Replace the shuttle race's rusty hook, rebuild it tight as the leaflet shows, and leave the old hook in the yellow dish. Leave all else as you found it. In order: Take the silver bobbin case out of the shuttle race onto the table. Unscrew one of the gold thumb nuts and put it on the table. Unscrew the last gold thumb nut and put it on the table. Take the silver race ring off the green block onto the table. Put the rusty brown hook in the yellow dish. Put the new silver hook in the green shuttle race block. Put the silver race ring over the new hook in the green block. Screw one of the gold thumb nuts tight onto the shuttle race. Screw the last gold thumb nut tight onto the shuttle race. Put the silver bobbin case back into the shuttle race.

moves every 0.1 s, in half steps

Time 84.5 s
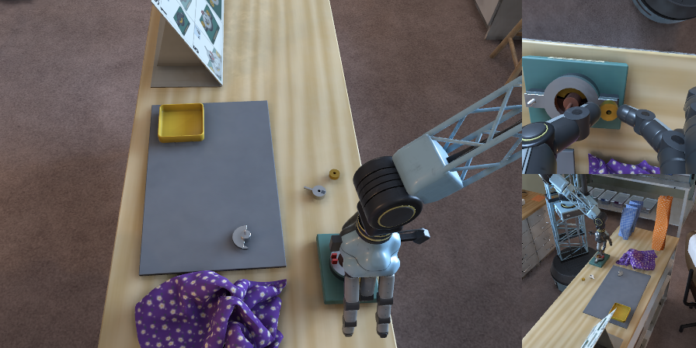C553 R551718358500600501515501401018t500478675i530601674m500520678r470595676e642578366

R503502501500410500500
R503502501500410500500
R501500502500412500500
R501502502500420500500e517536534
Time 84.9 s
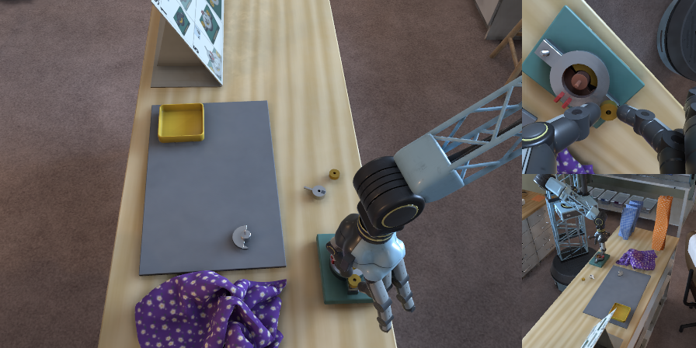C553 R551717358500600501574501432018t500478675i530601674m500519678r470595676e647586374

R501502502500434500500
R501502502500456500500
R501502502500480500500
hold
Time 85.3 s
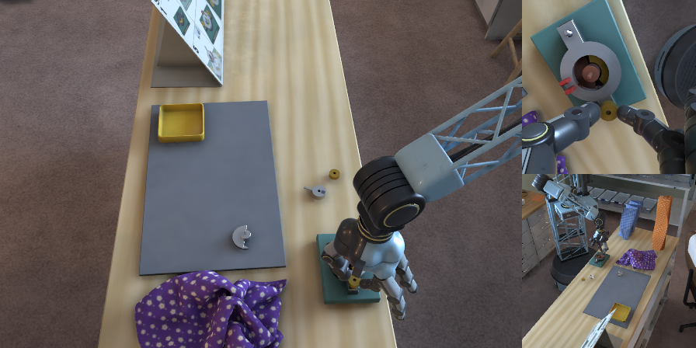C553 R551718358499600501590501456018t500478675i530601674m500519678r470595676e649590378

hold
Rt500505498i500505497m500490496r500499500
Rt500502500i500502499m500496499r500499500
Rt500499500i500501500m500501500r500501500
Ri500499500r500501500
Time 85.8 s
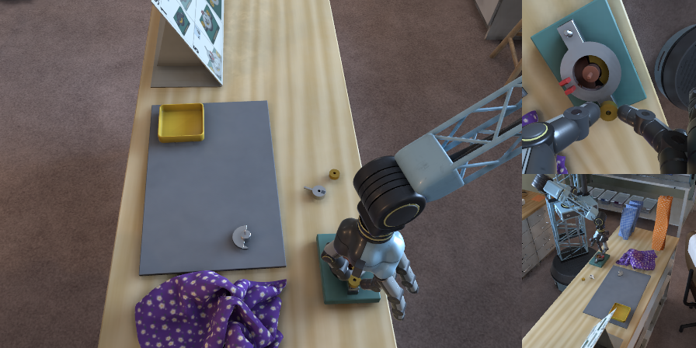C553 R551718358499600501589501455020t500477675i530602674m500521678r470595676e649590378

Rt500499500m500501500
Rt500499500i500498501m500501500
Rt500496500i500501500m500504500r500505498
Rt500494500m500506500
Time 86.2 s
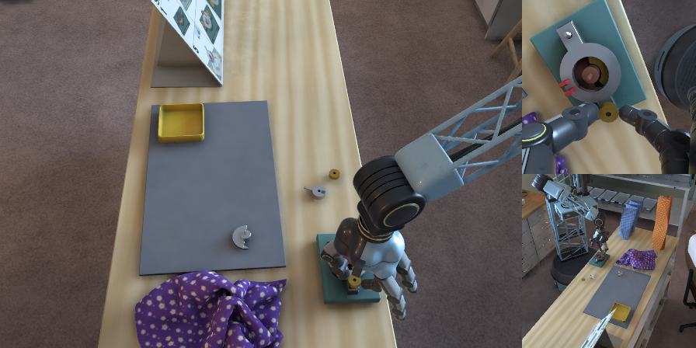C553 R551718358500600501589501455025t500475675i530602674m500523678r470598675e649590378

Rt500495500i500504498m500505500r500506497
Rt500498500i500511493m500502500r500514491
R500500500500504500500i500516488r500516490
R500500500500524500500i500512491r500516489
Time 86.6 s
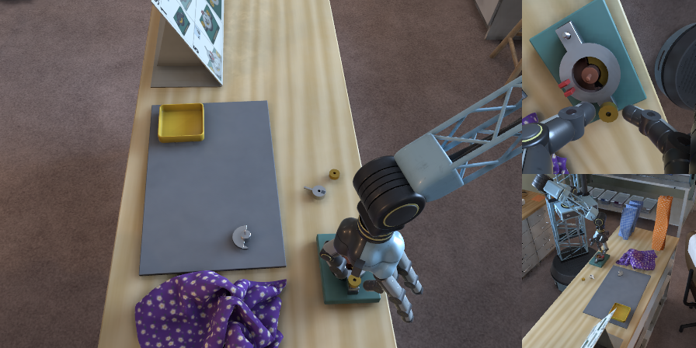C553 R551718358500600501588501452032t500471675i530611668m500527678r470612667e649590378

R499500498500546500500r500513491
R499498498500568500500i500514489r500509493e487476477
R502498499500582500500r500506495
R500500500500588500500
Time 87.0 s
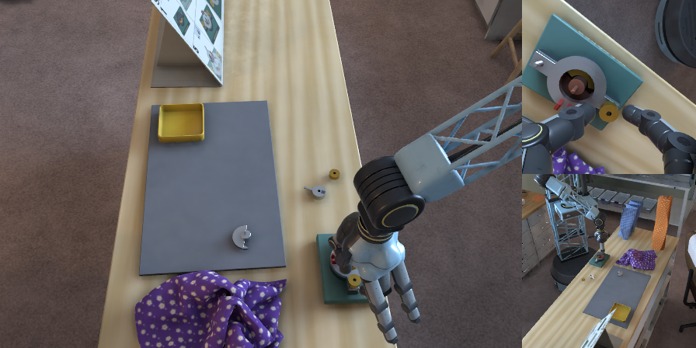C553 R551718358500600501550501414032t500471675i530621660m500526678r470622660e646585373

R500500500500588500500i500505496r500503497
R500500500500590500500i500503497e483470466
R500498500500590500500
R500498500500590500500i500501499r500505496
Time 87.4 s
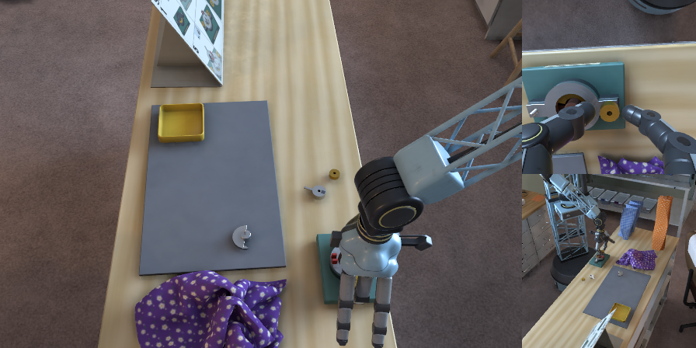C553 R551718358500600501484501401032t500471675i530625657m500526678r470622660e642577365

R500498500500592500500
R500500500500594500500r500503497e478474462
R500500500500594500500
R500500500500594500500
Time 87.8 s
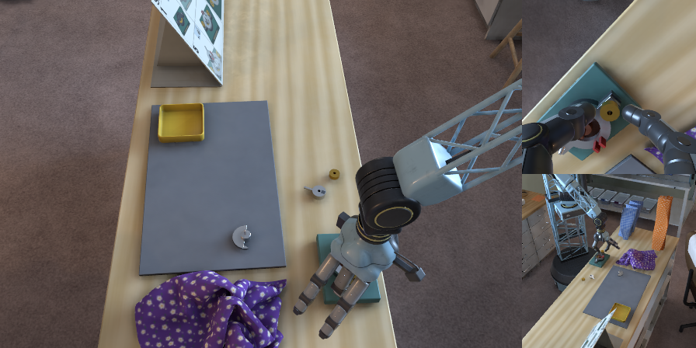C553 R551718358500600501423501436032t500471675i530625657m500526678r470625656e637571355

R500498500500594500500
R500498500500596500500
R500500500500598500500e480482461
R502500499500598500500
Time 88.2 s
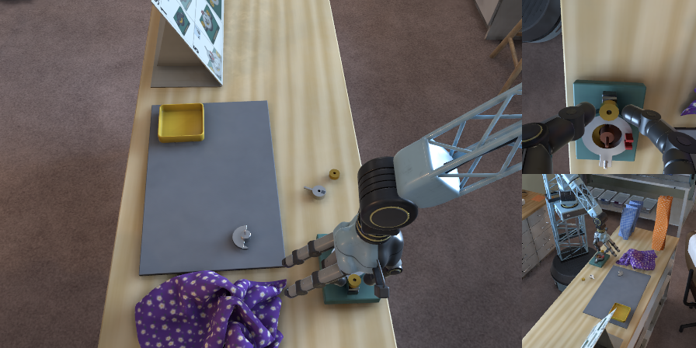C553 R551718358500600501400500505032t500471675i530625657m500526678r470625656e631567346

R501500502500598500500
R500498500500600500500
R500498500500600500500
R500500500500588500500e482490469
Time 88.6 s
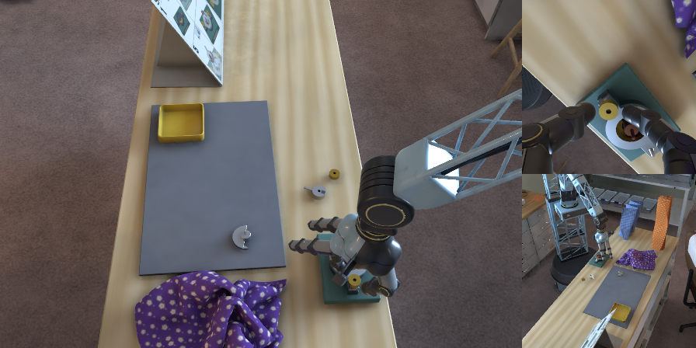C553 R551718358500600500425500566032t500471675i530625657m500526678r470625656e626563337

R500500500500570500500
R500500500500544500500
R502500499500518500500
hold
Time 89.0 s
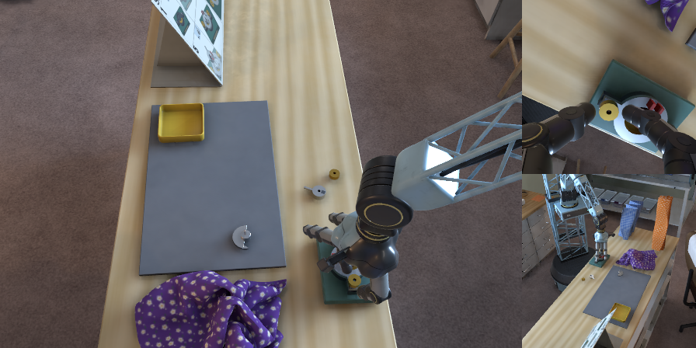C553 R551718358500600500454500589032t500471675i530625657m500526678r470625656e624562333

hold
hold
Rt500503501m500496500
R500498500t500504501m500494500
hold
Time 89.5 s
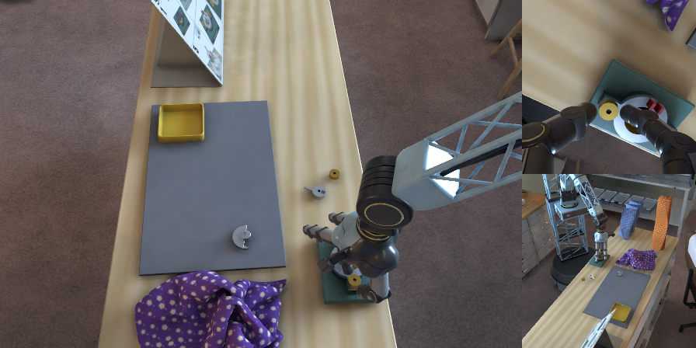C553 R551718358500600500453500588027t500473676i530625657m500524678r470625656e624562333

Rt500505500m500494500
Rt500506500m500498500
Rt500506499m500499499
Rt500503499i500499501m500494498r500498501
Rt500506497i500495504m500488496r500493506
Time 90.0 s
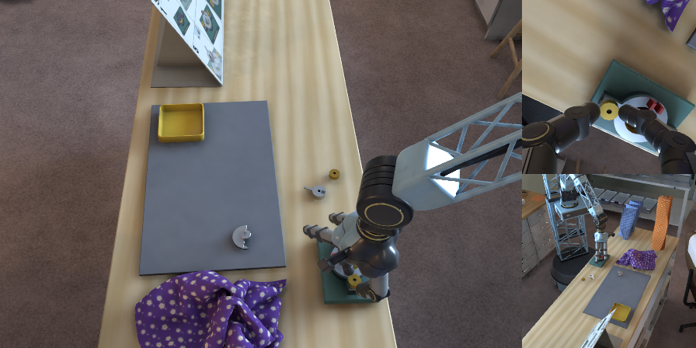C553 R551717358500600500453500588021t500477676i530624657m500521678r470624657e624562333

R498500501500488500500t500508496i500493506m500484494r500493506
R500500500500466500500i500493506r500492506
R500500500500438500500t500509497i500492506r500492506
R500500500500414500500i500492506m500486495r500492506
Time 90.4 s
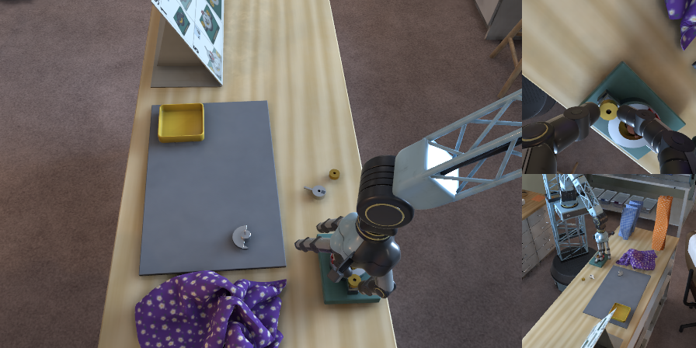C553 R551718358500600500426500567019t500477676i530615665m500520678r470614665e626563336

R500500500500404500500i500492506r500492505
R500500500500402500500i500492505r500492505e527514544
R502500499500402500500i500492505r500492505
R502500499500404500500i500493504r500492505
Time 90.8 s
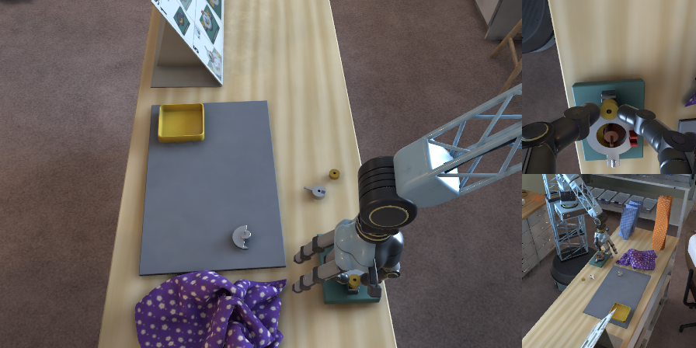C553 R551718358500600501400500508019t500477676i530607670m500520678r470606670e631566344

R502500499500404500500i500493504r500492505
R502500499500404500500i500494503r500491504e527522547
R502500499500404500500
R502500499498404501500i500496502r500495502
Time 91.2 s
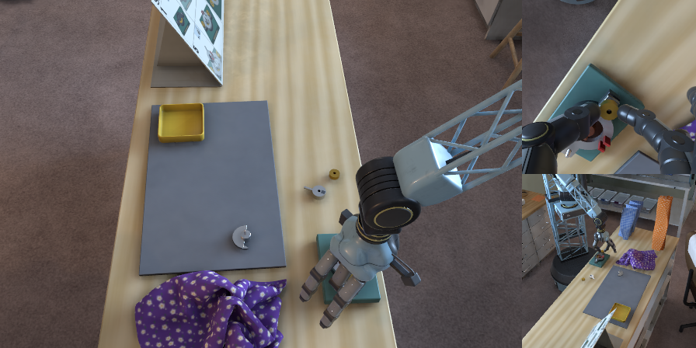C553 R551717358500600501427501432019t500478676i530599674m500520678r470595676e636570354

R502500499499406498500i500496502
R503500501500408500500
R503500501500408500500
R504500500500408500500e523534545
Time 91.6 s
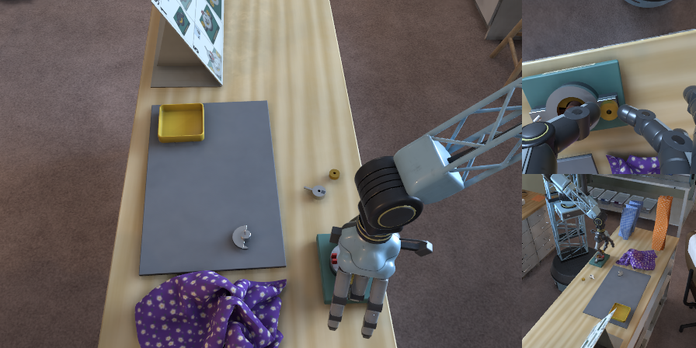C553 R551717358500600501489501401019t500478676i530596676m500520678r470594676e641576362

R503502501500408500500
R503500501500410500500
R503500501500412500500
R503502501499412498500e517538539
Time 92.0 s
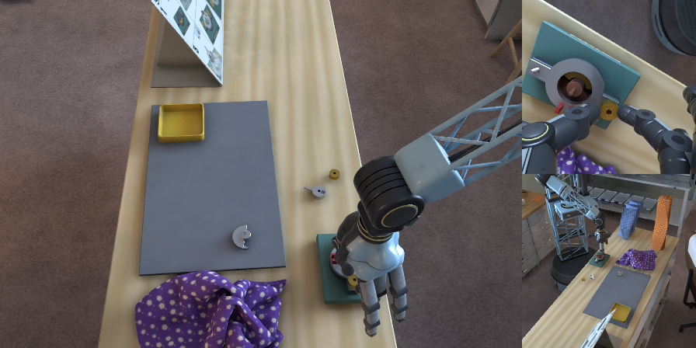C553 R551717358499600501547501412019t500478676i530596676m500520678r470594676e646583371

R504502502501412497500
R504502502502420499500
R504502502500434500500e515530526
R504502502500458500500
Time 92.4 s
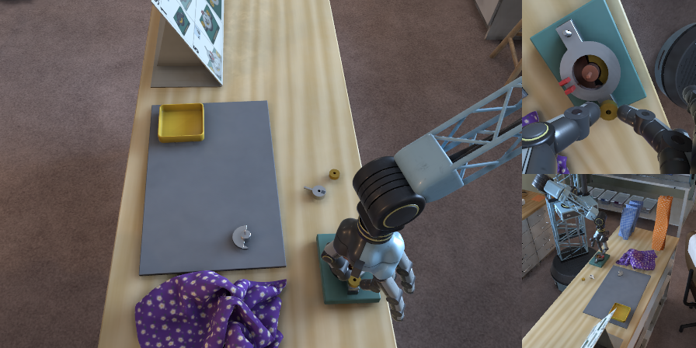C553 R551717358500600501590501457019t500477676i530596676m500520678r470594676e649590378

R502502503500482500500
hold
hold
Rt500506498i500499500m500490497
Rt500502499m500497499
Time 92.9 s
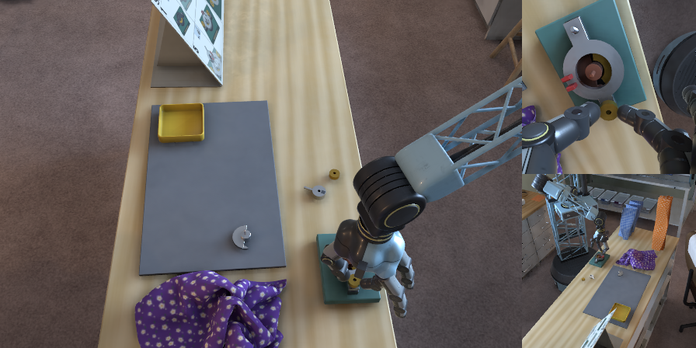C553 R551717358499600501592501462020t500477676i530595676m500520678r470594676e649591379

Rt500499500i500501500m500501500
Ri500501500
Rt500499500m500501500
R502500499t500499500
Rt500496500m500503500
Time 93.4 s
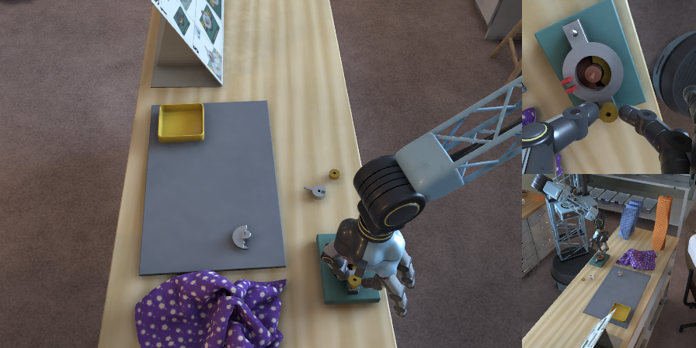C553 R551718358500600501592501461023t500475676i530596676m500522679r470594676e649591379

Rt500494500i500510494m500505500r500511494
Ri500516491r500517491
Rt500498500i500517490r500517491
R500500500500506500500i500516489r500516490
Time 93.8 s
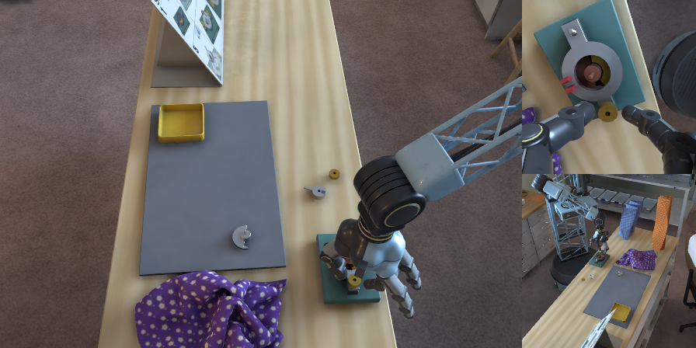C553 R551717358500600501592501461033t500470676i530610669m500526679r470609669e649591379

R500500500500526500500i500512491r500514490
R499500498500550500500i500510491r500512491
R499500498500570500500e487474477
R500500500500584500500i500503497r500503497
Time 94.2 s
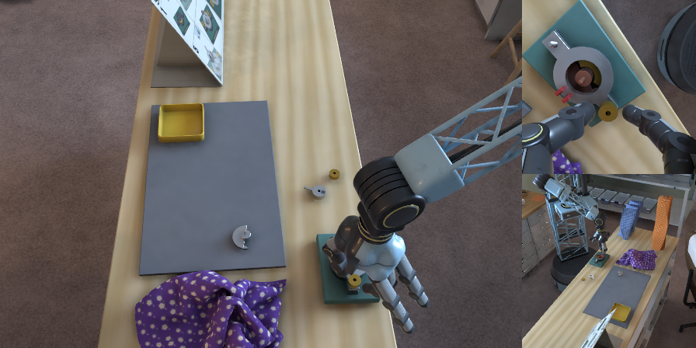C553 R551718358500600501573501432033t500471676i530621660m500527679r470623658e647587375

R501500502500588500500i500505496
R499498498500588500500i500505496r500502498e483468466
R499498498500590500500i500504496r500504496
R500498500500590500500
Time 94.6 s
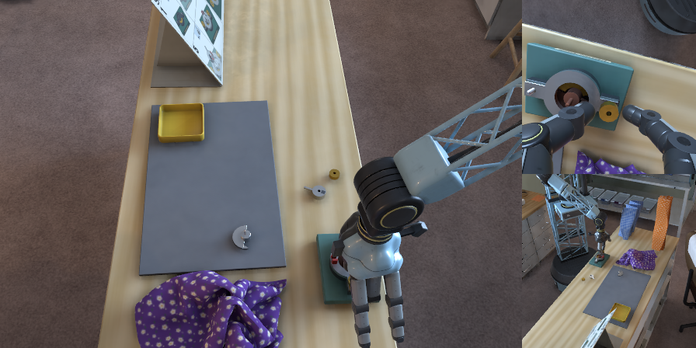C553 R551718358500600501514501401033t500471676i530624658m500527679r470621660e643580367

R500498500500590500500
R498500501500592500500i500504496e480474465
R500500500500592500500
R500500500500592500500i500505496
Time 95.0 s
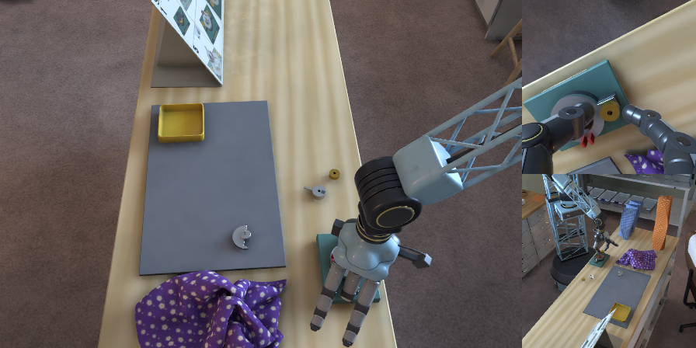C553 R551718358500600501454501411033t500471676i530621660m500527679r470622660e638573359

R500498500500594500500i500505496
R500498500500596500500i500503497
R500500500500596500500e481480462
R500500500500596500500
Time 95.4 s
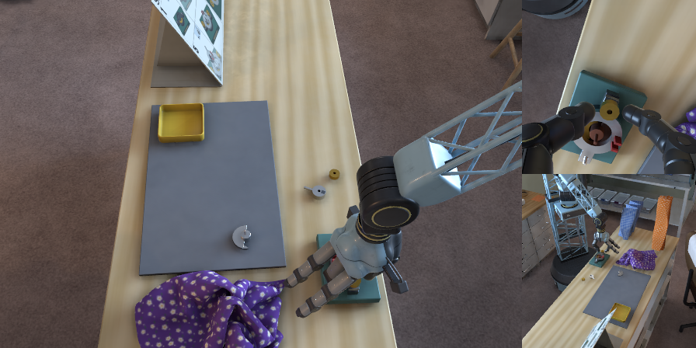C553 R551717358500600501407501464033t500471676i530624658m500527679r470622660e633568349

R500500500500596500500
R500498500500596500500
R502498499500596500500
R502500499500598500500i500504496
